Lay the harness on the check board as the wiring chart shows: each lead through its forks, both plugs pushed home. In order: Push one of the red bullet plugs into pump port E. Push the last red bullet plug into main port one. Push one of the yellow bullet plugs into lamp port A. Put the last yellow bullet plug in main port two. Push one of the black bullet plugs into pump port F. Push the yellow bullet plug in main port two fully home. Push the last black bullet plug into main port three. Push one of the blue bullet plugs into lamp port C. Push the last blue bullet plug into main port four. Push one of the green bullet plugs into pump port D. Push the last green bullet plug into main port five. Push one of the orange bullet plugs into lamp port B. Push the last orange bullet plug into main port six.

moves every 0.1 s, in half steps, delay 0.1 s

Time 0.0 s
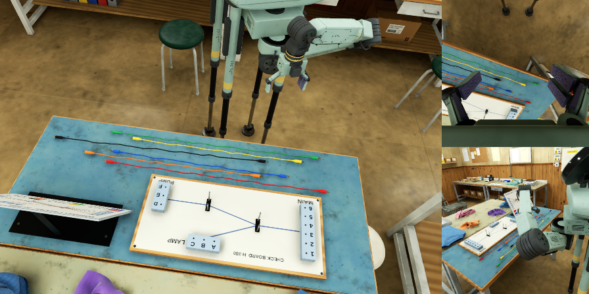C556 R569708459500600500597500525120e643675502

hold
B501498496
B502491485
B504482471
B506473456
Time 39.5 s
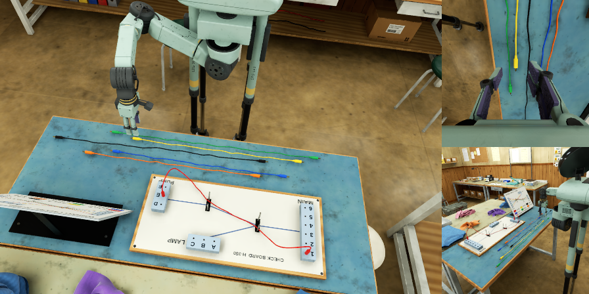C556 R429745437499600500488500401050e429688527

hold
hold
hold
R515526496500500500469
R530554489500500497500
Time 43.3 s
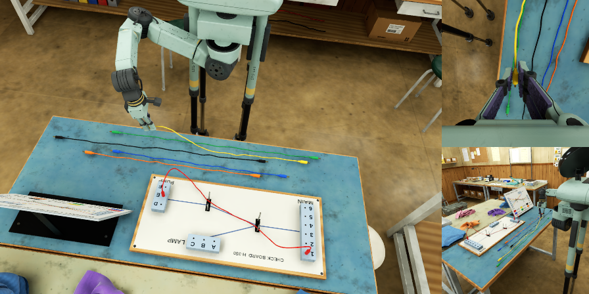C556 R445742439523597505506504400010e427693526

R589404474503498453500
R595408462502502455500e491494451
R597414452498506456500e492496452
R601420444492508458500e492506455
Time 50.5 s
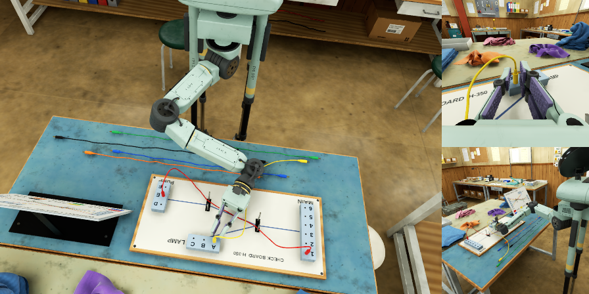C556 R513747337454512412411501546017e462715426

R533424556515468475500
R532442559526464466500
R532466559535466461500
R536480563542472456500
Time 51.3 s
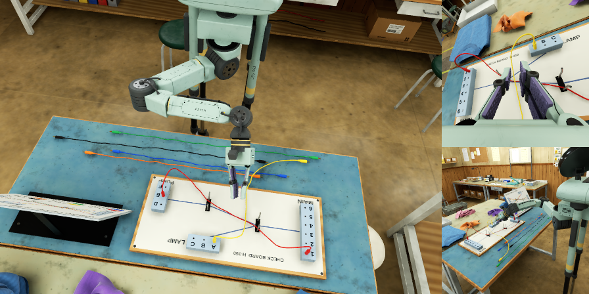C556 R529731364503563422410535525017e443708443

R571500581553520470500e552488450
R577500582551528471500e563486444
R580502579550532475533e571488442
R585504576545536479500e574472448
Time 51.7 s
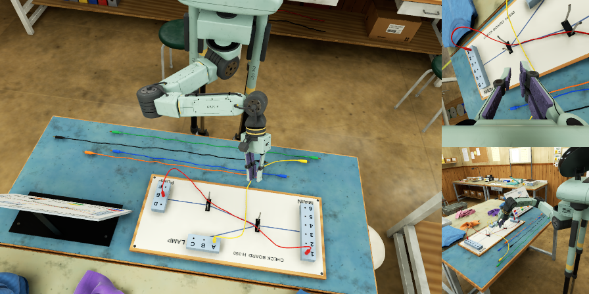C556 R546731383509587452427539556018e456705431

R589506575542542482500e574450458
R593510574539546484500e583456459
R592512569536546487500e585478459
R595516567532548489500e594486460
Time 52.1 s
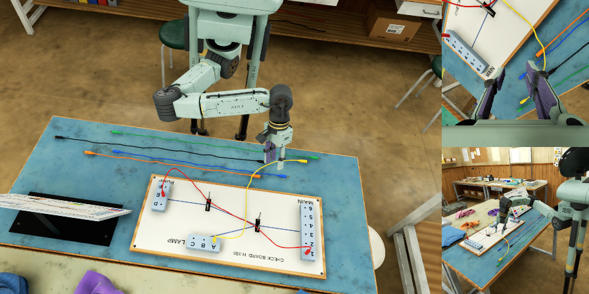C556 R565733398508596475454526585049e473697422

R593514564529550495500
R593516564527552496500
R592518559524552498500
R580520551521546501500
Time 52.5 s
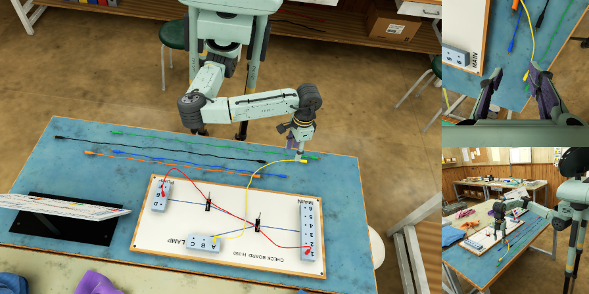C556 R584736411505600492490509599050e493695415

R565524542517540502500e569498490
R546532532511530501500
R527532517506518501500
R511526507
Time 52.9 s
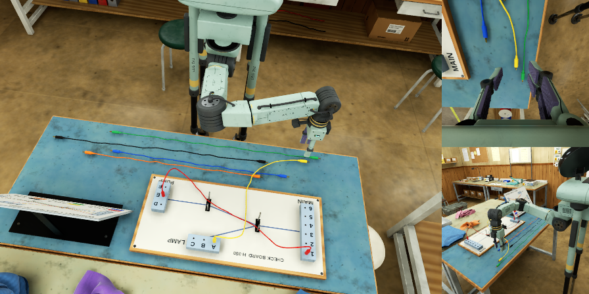C556 R595742418502600500512500599050e505696413

R502514499
R499506498
hold
hold
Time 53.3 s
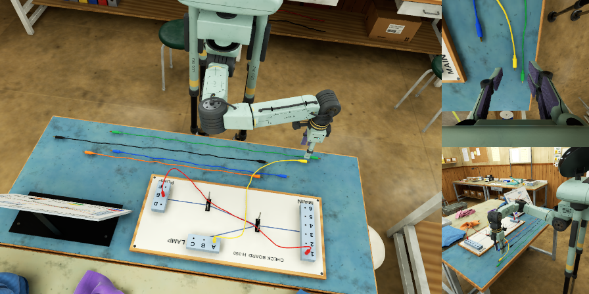C556 R595744418502600500513500599050e505697413

hold
R496528498499498496469
R493556498497498490500
R490572498498500488500e459542497
R492566499500500490500e466536499
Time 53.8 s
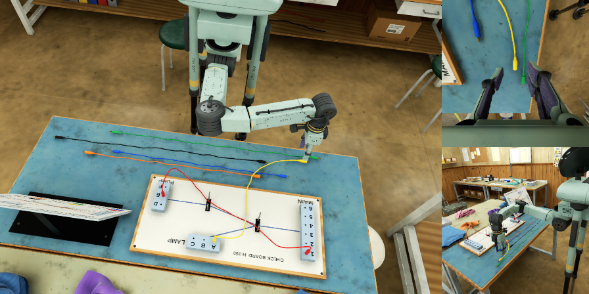C556 R594750418506600499512500599043e501701413

R497552500499500493500
R500538500
R500520500
hold
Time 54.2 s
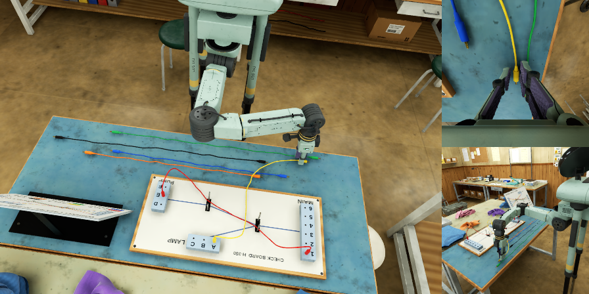C556 R593762418511599499512500599019e497708412

hold
R500498500500500500481
hold
R500500500
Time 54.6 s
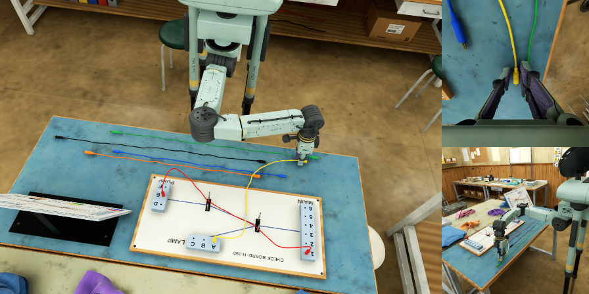C556 R593762418511599498512500599018e497708412

hold
hold
hold
hold
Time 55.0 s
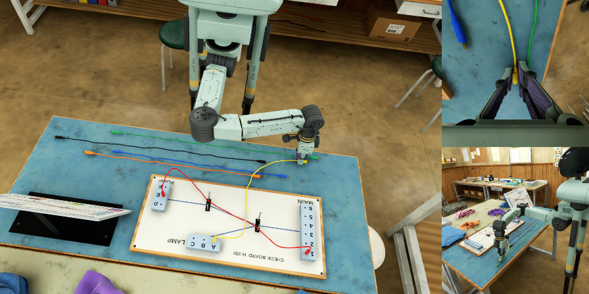C556 R593762418511599498512500599010e497708412

hold
hold
hold
R503474500496494498500
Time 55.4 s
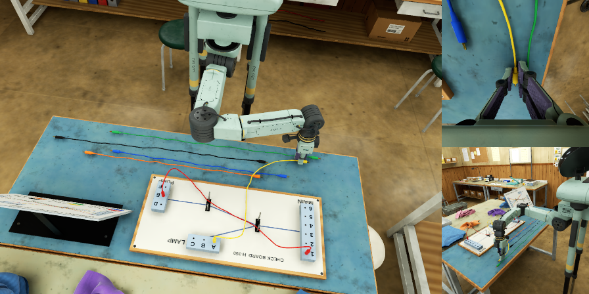C556 R593762418511599498512500599010e497708412

R510442500490488498500
R528412500485482497500e525448503
R545398502482478497500e545436505
R557388503479476496500e553430508
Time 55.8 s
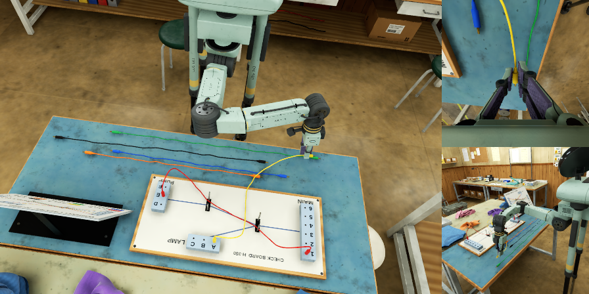C556 R599746418514599490500510600010e502699413

R561384502478474495500e557432513
R567378503478472495500e558432517
R565384501478474495500e555438520
R572392490474476493500e556446522
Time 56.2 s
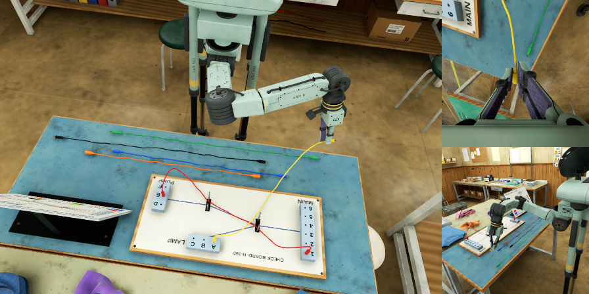C556 R610724418519596480483524596010e511688415

R578414473471478490500e552460520
R588450444467484485500e553502506
R593490424465490482500e550530495
R585540434470494486500
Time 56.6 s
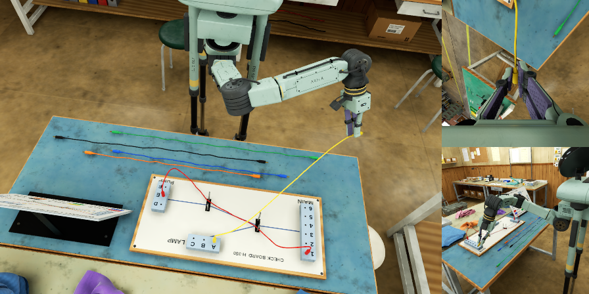C556 R628708411530588464473544586010e523681419

R568578457477496493500
R549612484483498501500
R530630502491500508500e531546493
R516642507490500510500e529546495
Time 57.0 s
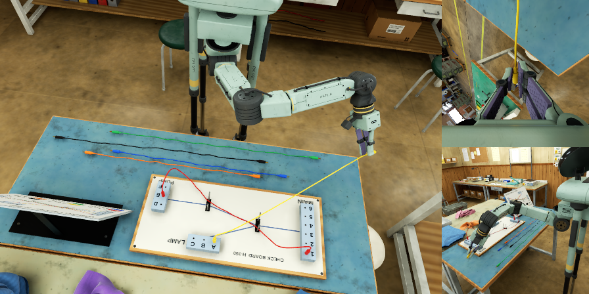C556 R641729403532581451472557577010e534692417

R505638503488498510500e522544495
R481608487488488510500
R455570470491478508500
R426522447495464507500
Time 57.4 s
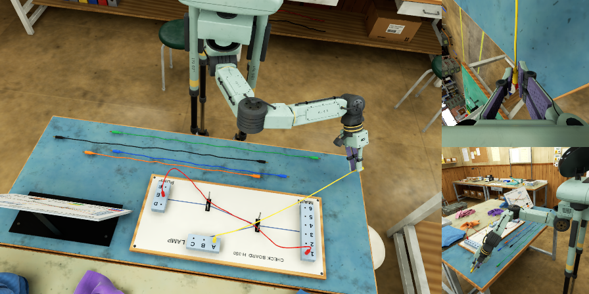C556 R640750402529579446463561570010e535698416

R410484434499456506500
R404466429499454506500e353496493
R401464426499454506500e360496505
R413456424501458504500e386498512
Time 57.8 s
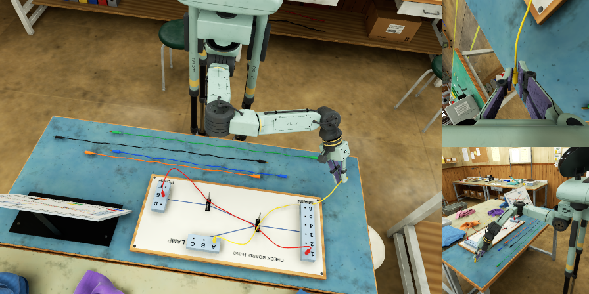C556 R619747387542580457439560552010e502700413

R429442419500466503500e416496514
R462424415497484503500e471484508
R488416412491500505500e514468504
R476434404477506513500e521456506
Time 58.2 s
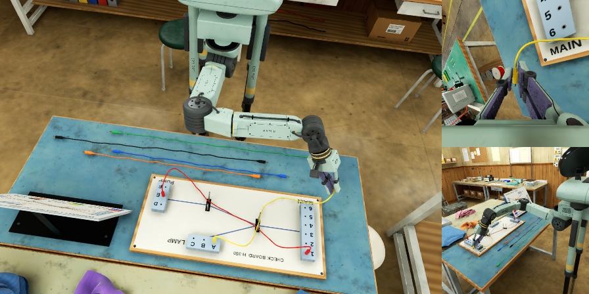C556 R609732369546580462431560541010e494696415

R450460397465506523500e508458509
R434474394459504528500e498466510
R433476392457504530500e498470510
R434478394457504530500e498474510
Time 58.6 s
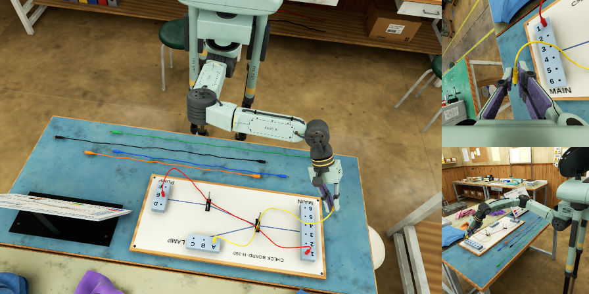C556 R597725346531574440421555527010e494689417

R437482400456502528500e495482507
R449500428450490527500e478490508
R467524465447478527500
R481540495445470527500
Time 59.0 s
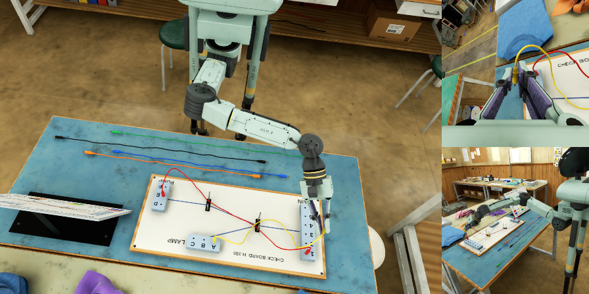C556 R587724332522558422412546509010e493686418

R488544507447468527500
R490546510449466526500
R492546509452468523500
R493542508455470521500
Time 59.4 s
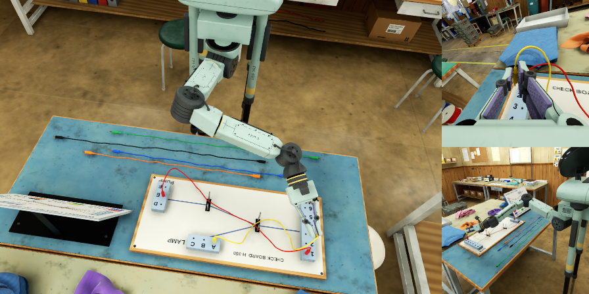C556 R584733333533531411407524474010e483692419

R496536508461474519500
R495534507470480514500
R497534505478486510500
R497526503488492504500
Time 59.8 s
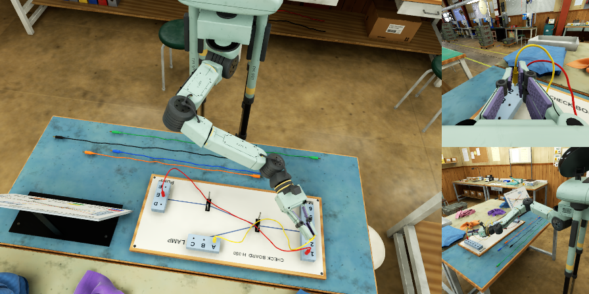C556 R583741334545513412411503455010e476704419

R500516500
R500508500
hold
hold
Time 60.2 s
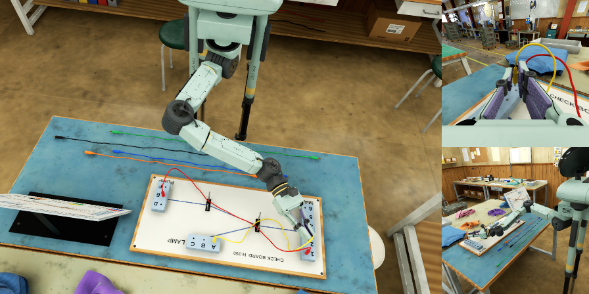C556 R583744334547511413412501452010e474709419

R500500500498500501500
hold
hold
R497504497504500502500
R496510495508500504500
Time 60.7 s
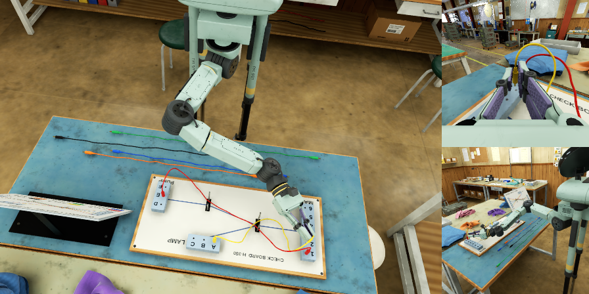C556 R583744334547511413412500452010e474708419

R497510497
R500510500504500502500
R501512502
R500512500
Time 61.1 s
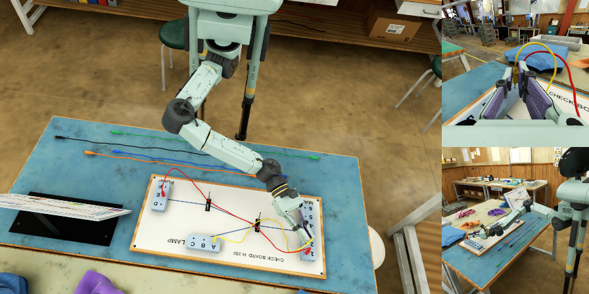C556 R583746334547515413412500452010e475707419

R500512500
R500512500
hold
hold
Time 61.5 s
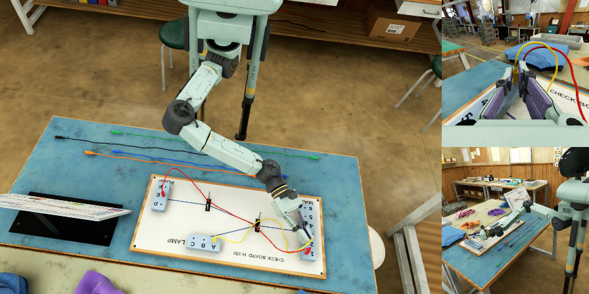C556 R583748334547515413412500452010e475709419

R500508500
hold
R502506499
R502510499
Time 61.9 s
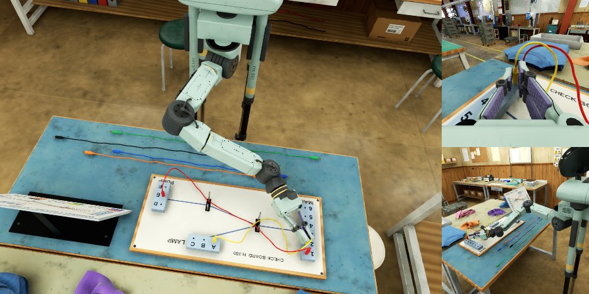C556 R583748334547514413412500452010e475709419

R502512499
R500514500
hold
hold
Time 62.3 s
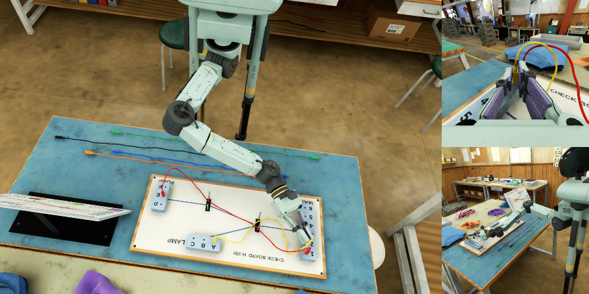C556 R583748334547514413412500452009e475710419

hold
R502518499
R502524499
R502530499
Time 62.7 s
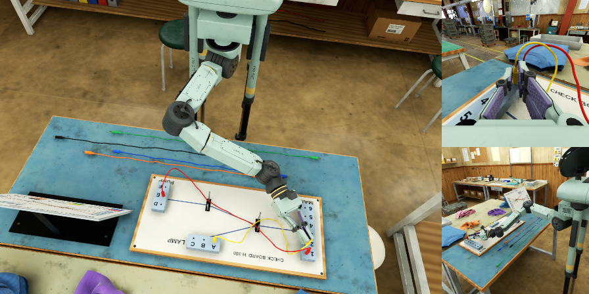C556 R583748334547513413412500453009e475710419

R502534499504500502500
R502518493
hold
hold
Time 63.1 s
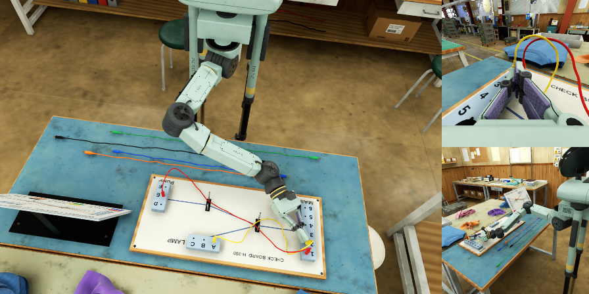C556 R582751335547514413412500453000e474712419

R503520495
R505524493
hold
hold
R504528492
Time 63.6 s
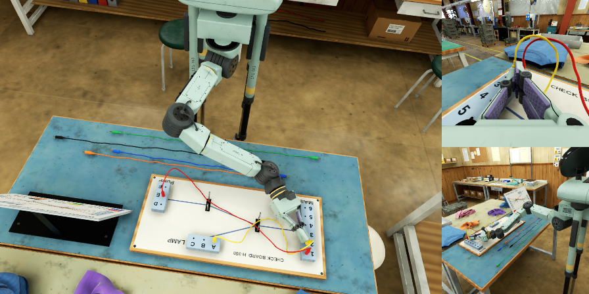C556 R582751335547513413412500453000e475713419

R504532492e507506497
Re507506497
hold
hold
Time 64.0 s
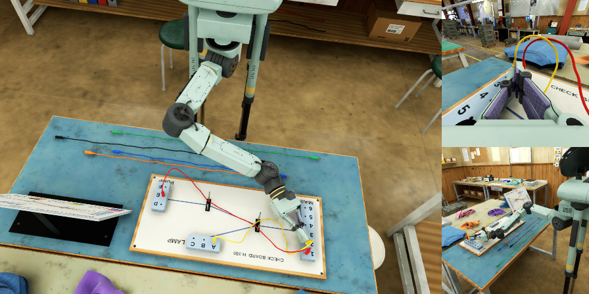C556 R582751335547512413412500453000e475713419

R504516492
R504502492
R505500493
hold
R503500495
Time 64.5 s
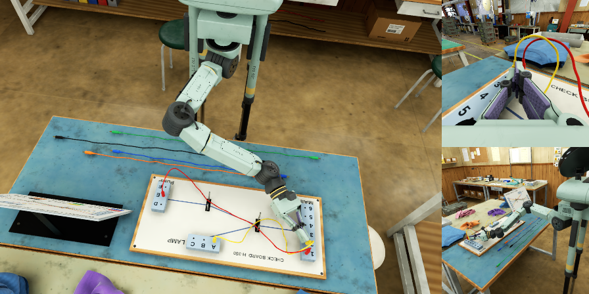C556 R582751334547515413412500453000e475710419

hold
R500502500500500500500
hold
hold
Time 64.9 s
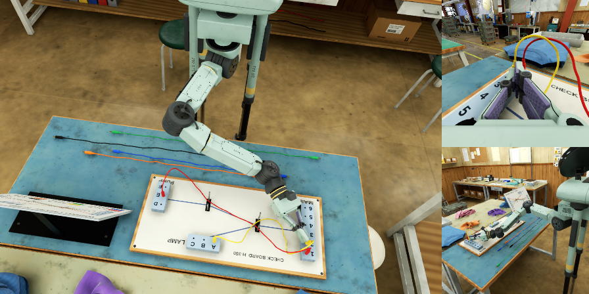C556 R582751335547515413412500453000e475710419

hold
R500500500
hold
hold
hold
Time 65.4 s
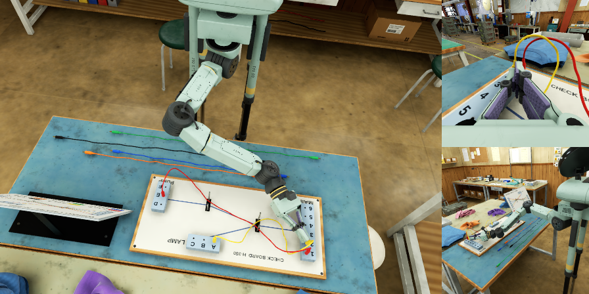C556 R582751335547515413412500453000e475710419

R500500500500500500516
hold
hold
hold
hold
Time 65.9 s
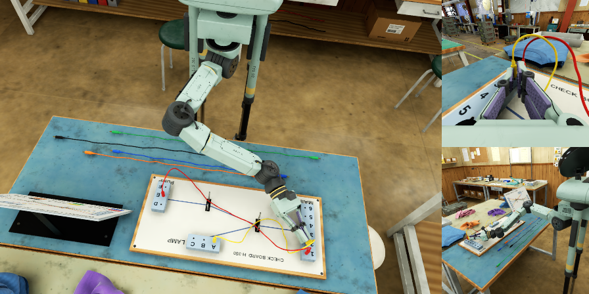C556 R582751335547515413412500453009e474710419

hold
hold
R499490508500498497500
R496472524499498493500
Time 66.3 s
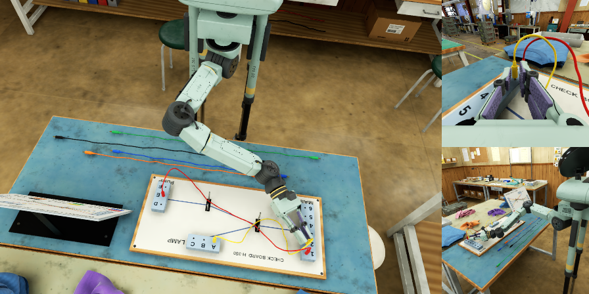C556 R582751335547515413412500452016e475710419

R483442537500494487500
R466414543502488480500
R439404542503482482500
R415404541503478485500
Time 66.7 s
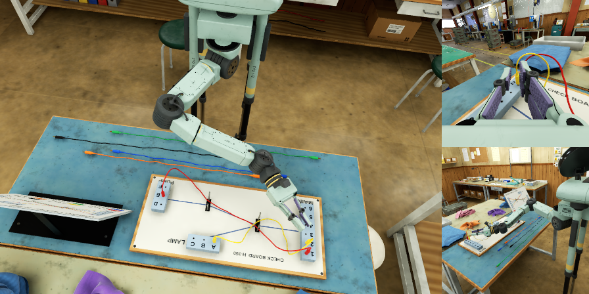C556 R577737343554511416416510447016e466707423

R398422539504478492500
R386440541504478499500
R375456542505476506500
R373470544506476511500
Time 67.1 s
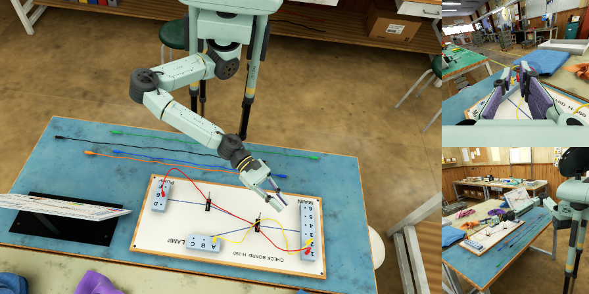C556 R552721353568512427426515434016e439696450

R367482546506478513500
R367488549505478516500
R370494549505478519500
R367498549504480520500
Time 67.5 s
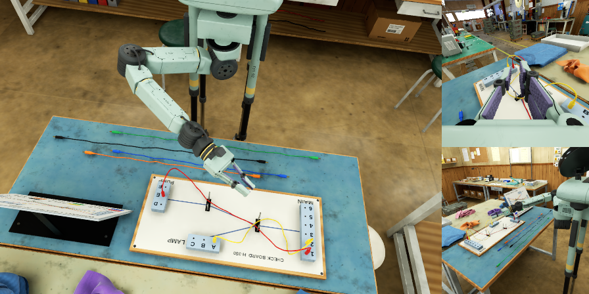C556 R525718363576523439436510424016e428692474

R370500549504480520500
R365502550503480523500e488488577
R369504552502482524500e494484566
R371506553502484524500e497488559
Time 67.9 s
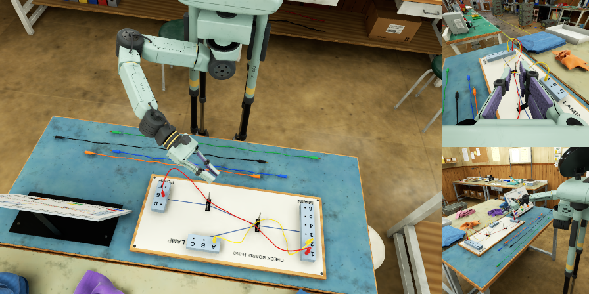C556 R501718372578535448444503417016e425691488

R368508556503484526500e499490552
R369510555501484527534e501488543
R371514553501484527500e503488536
R372518555501486527500e504488530
